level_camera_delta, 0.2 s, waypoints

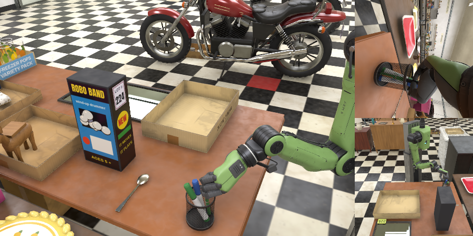R 52 626 625, -74 61 28, -40 -6 -92, 0, tips 18 34 106, 19 54 108, 7 44 67, -10 42 59. Camera 737, -1 54 84, 100 2 0

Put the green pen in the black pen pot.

R501501499500500500502t500498500i500502500m500500500r500498500
